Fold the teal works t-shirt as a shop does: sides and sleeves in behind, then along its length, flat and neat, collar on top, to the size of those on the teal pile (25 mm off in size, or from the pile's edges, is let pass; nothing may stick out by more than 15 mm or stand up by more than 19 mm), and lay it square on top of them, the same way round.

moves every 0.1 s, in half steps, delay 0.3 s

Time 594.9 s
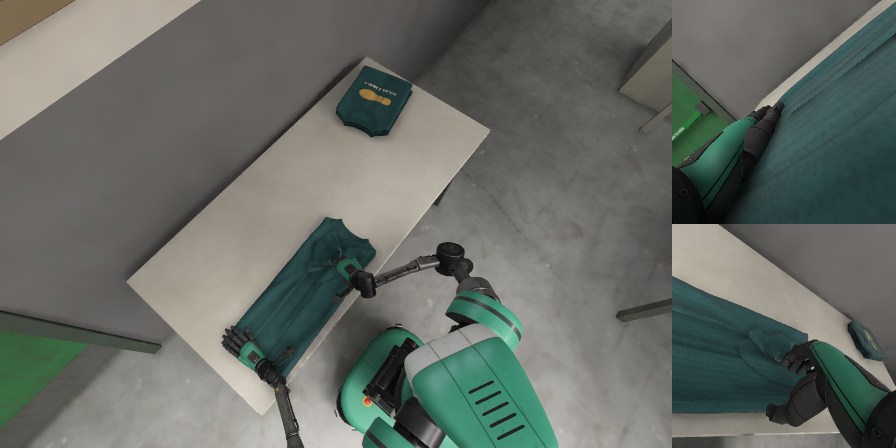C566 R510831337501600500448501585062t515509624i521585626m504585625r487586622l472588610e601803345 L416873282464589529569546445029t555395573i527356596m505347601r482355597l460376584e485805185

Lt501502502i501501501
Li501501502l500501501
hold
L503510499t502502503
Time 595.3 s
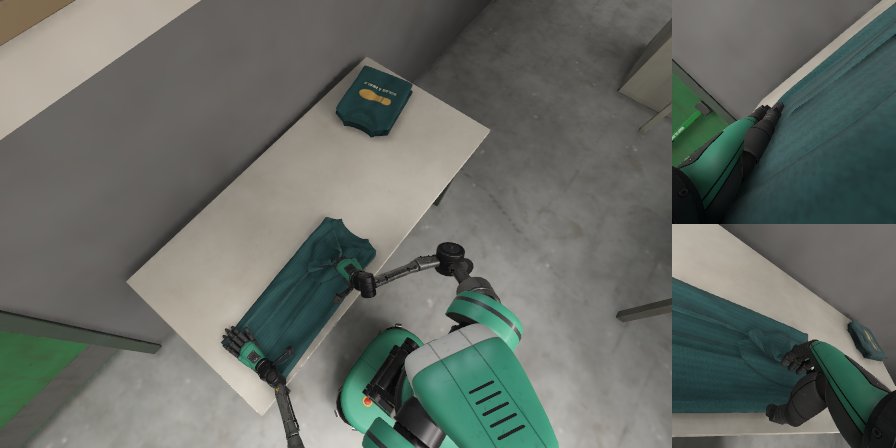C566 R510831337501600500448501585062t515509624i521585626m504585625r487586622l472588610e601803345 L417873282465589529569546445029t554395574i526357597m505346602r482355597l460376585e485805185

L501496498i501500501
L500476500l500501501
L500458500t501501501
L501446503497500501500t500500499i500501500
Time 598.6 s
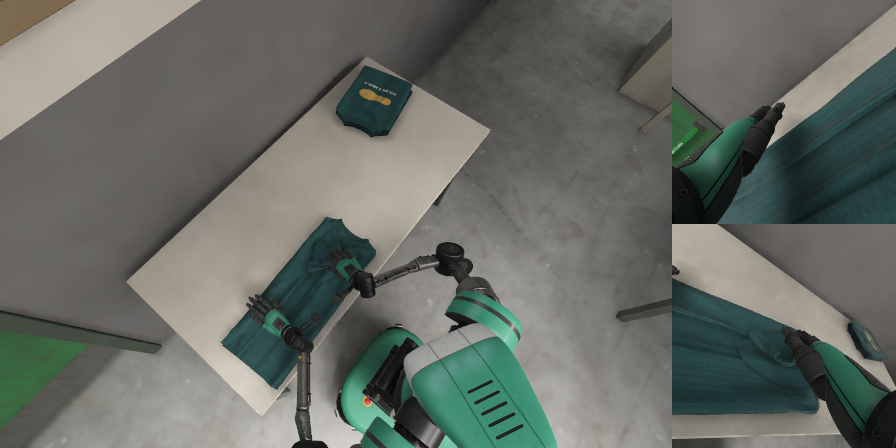C566 R509832338500600501447499585030t556603575i527644597m504653602r483644598l460622587e601803345 L440855307465589528569545444029t556396574i526357597m505346602r482355598l460378586e482805196

R456542520518484515500e501502498 L490506488
R455544520519484518500t499501500 L490506488502498501500
R453544524519484518500 L490506488
R453546524517484517500 L489506490501500503500
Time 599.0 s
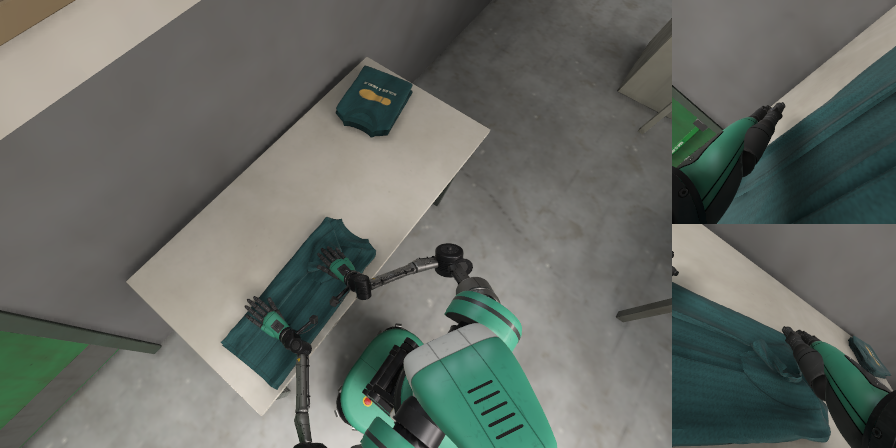C566 R500839342491599512440485578030t557603574i527644597m504653602r483645597l461621588e601804344 L439856306464589529569546444029t556396574i526357597m505346602r482355598l460378586e483805194

R454546522517484519500t501500500 L487506489
R456542520517484519500t500500501 L490506488502500501500
R461538520515486518500 L491504488502500501500
R466534518512488515500t501500500 L493504491
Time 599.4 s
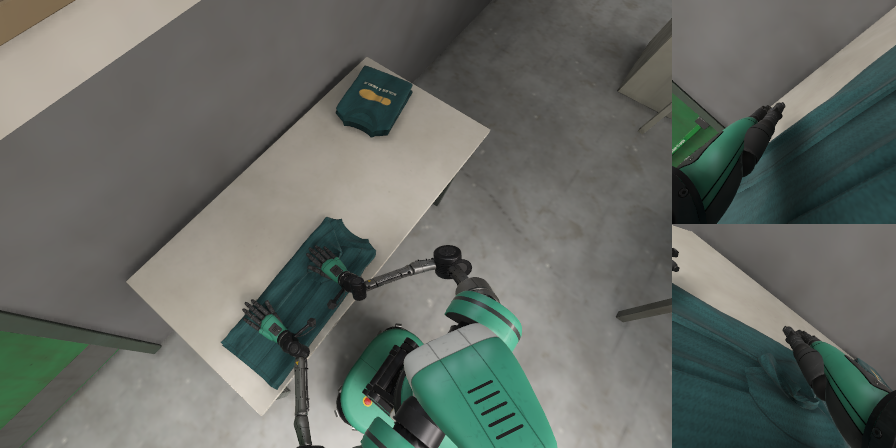C566 R488850348476594524433466566030t556604574i527644597m504653602r483645597l461621588e600806342 L436858303463588529569547445029t556396574i526357597m505346602r482355598l460378586e483806193

R471528515510490512500t499500500 L494504494502500501500
R481518510505494508500
Rt500500499
R500500500t499501500
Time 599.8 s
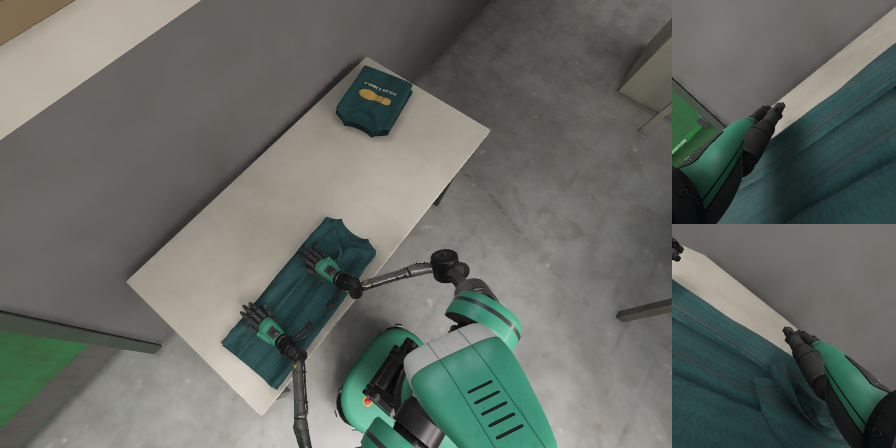C566 R481856352465589530432454557030t557603575i527644597m504653602r483645597l461621588e598809339 L434859301463588530569548445029t556396574i526357597m505346602r482355598l460378586e483806191

Rt499501500
R500500500 L500500500
R499516502502498501500t501500500e496500499 L498516499
R497538503t499500500e490504492 L497534501499500502500
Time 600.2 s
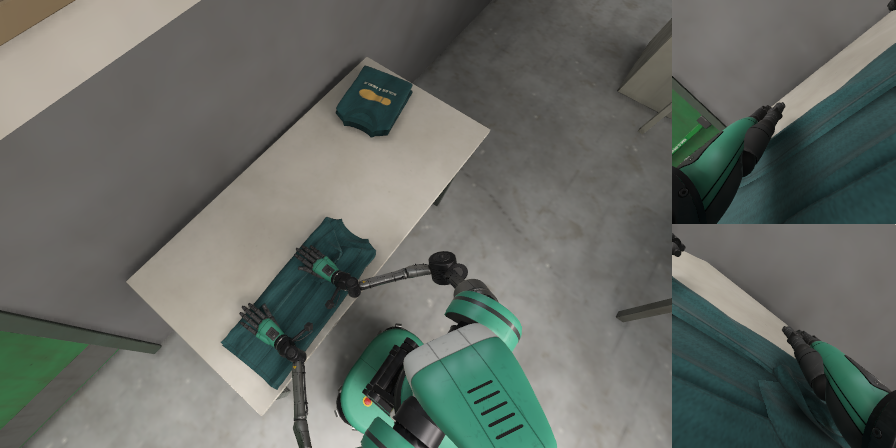C566 R479858353462587530432452555030t556604574i527644597m504653602r483645597l461621588e597809339 L434859301463588530569548446029t556396574i526357597m505346602r482355598l460378586e483806191

R488556509e478512484 L497550501
R479564516t497501500 L500556500
R482558515t500500501 L501552498e511514517
R492546505t499500500 L500540500e508508513
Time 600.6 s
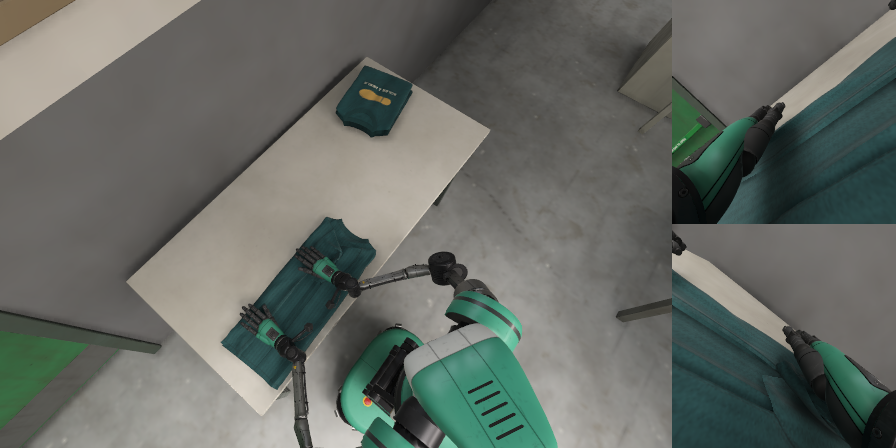C566 R479863353462587531432451554030t557604574i527644597m504653602r483645597l461621588e595810337 L433864301462587530568549445029t556396574i526357597m505346602r482355598l460378586e485808193

R500528500t502499500 L500522500e505506508
L503510499e506504502
Rt499501500 Lt501501500
R502508501l499502496 L498506499
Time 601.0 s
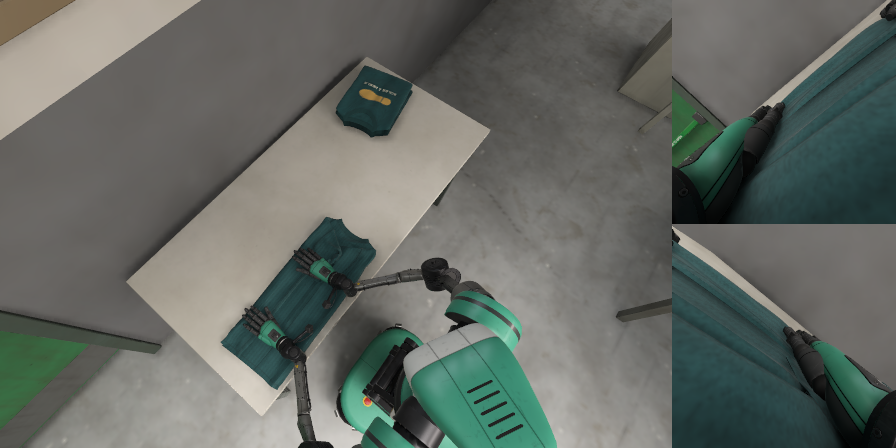C566 R476873356461587531432451554030t556604574i527644597m504653602r483645597l460621587e591813333 L433873301462587530568549446029t556396574i526357597m505346602r482355598l460378586e487810196

R502484501t501499500i499499501 L500484500t500501501
R504454501t501499500r499500501l499503495 L501456503r500501500
R515434516t501499500l500502496 L512440519
R535432532l500502498 L530442541r500500499
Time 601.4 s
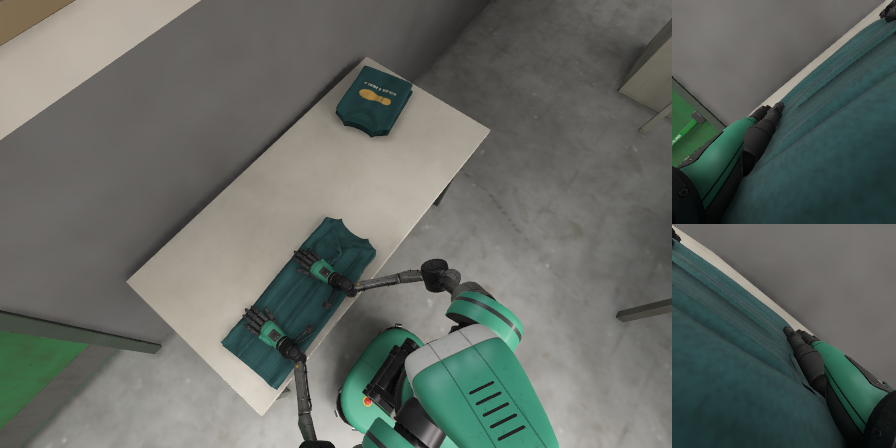C566 R476873355462587530432451554030t555604574i527644596m504654602r483645597l460622587e591812334 L433873301462588530569548445029t555396574i526357597m505346602r482355598l460377586e487810195

R551456546t499500500i500500499r501500500e553468540 L548462562t500499500
R559482555r500501498 L555484571e509510557
R557506554l500501498 L551506570e516514561
R549520547t499501500r500499500 L544520561
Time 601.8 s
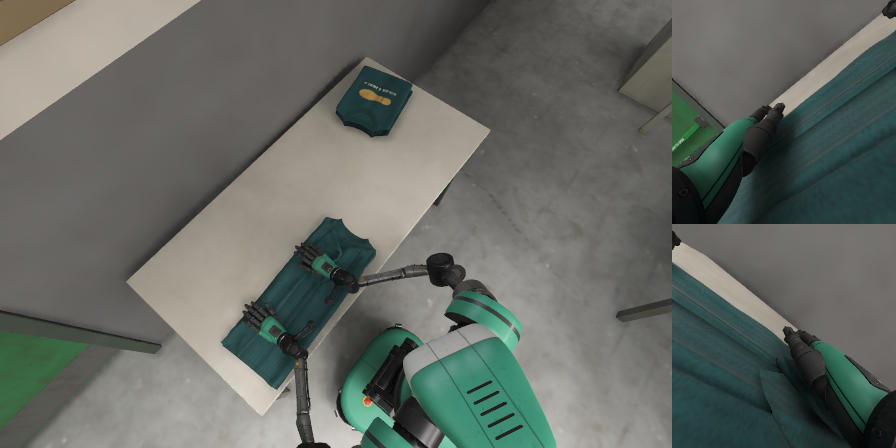C566 R481861360462587531432451554030t556603574i526643597m504654602r482645598l460623586e600807341 L437862306462587530568549446030t556397575i526357597m505346602r482356597l460377586e486809198

R523542538r500499501 L529538538t496498500
R492556529t500501500l500501499 L512550513t495498500
R483560513t501500500 L502550501
R490548503 L499540497t499500500
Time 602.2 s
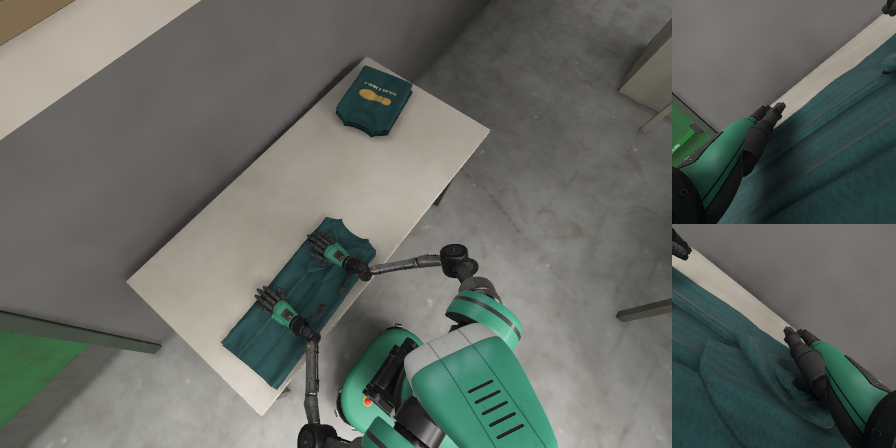C566 R492863371462587531432451554029t555604574i526643596m504654602r482645597l461622586e607805343 L448864320462588530568548445030t556396574i526357597m505346602r482356597l460377586e490812210

R500528500l499501498 L501524498
Rt501499500 Lt502501500
Lt504502500
R502514501t501499501l500501499 Lt505502500
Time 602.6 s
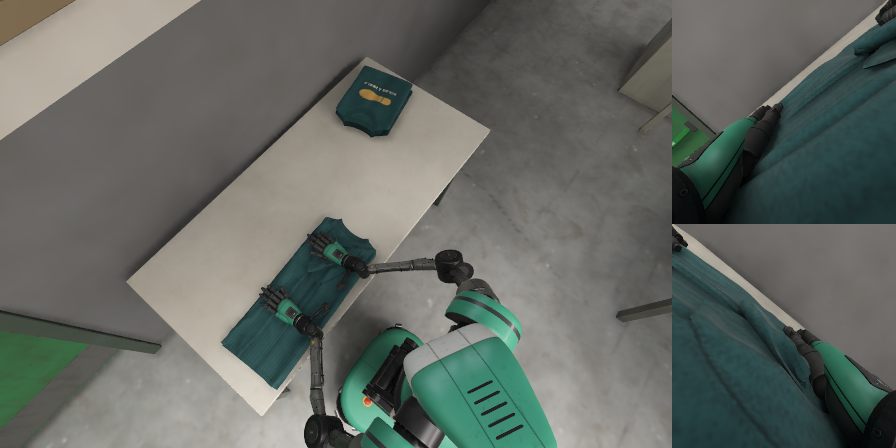C566 R489873374461587530432451554029t556604574i526643596m504654602r482645597l460623585e603809340 L448873321462587530568549446028t552395574i526357597m505346602r482356597l460377586e493814213

R503490499 L500484500t505502501l500500499
R502460501l500502498e517482519 L501456503t505502501e482488485
R514438514l500502498 L512440519
R535434527t499500500 L533442539t499499500
